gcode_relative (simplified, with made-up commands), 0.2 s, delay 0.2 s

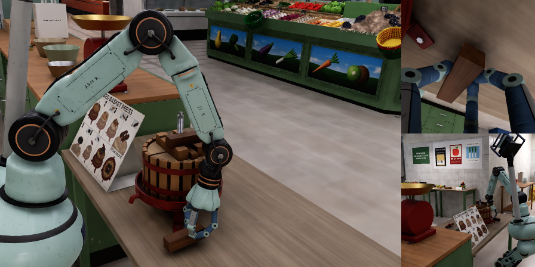R 323 -167 43, -24 -2 -97, 11 -99 0, 23, tips 0 -33 146, 8 11 141, -5 11 142. Base. Camera -83 -974 701, 42 83 -37, 90 -44 4

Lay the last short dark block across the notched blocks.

G91 G1 X-3.5 Y5.4 Z44.4 A0.7 B-6.8 C11.2 S8.2
M100 (middle) -1.2 -0.4 1.0
